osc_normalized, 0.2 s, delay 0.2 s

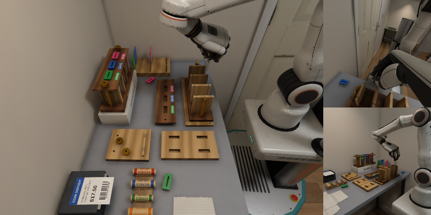R 392 -129 211, -4 -42 -91, -100 -6 7, 0, tips 22 57 176, 34 77 178, 10 75 178, -14 59 81, -30 55 76. Base. Camera 516 563 620, 8 -67 -73, -100 -9 -3

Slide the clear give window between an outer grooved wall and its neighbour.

[0.000, 0.000, 0.000, 0.000, 0.000, 0.000, 1.00, 0.000, 0.000, 0.000, 0.000, 0.000, 0.000, 0.000, 0.000, 0.000, 0.000, 0.000, 0.000, 0.000, 0.000, 0.000, 0.000, 0.000, 0.000]
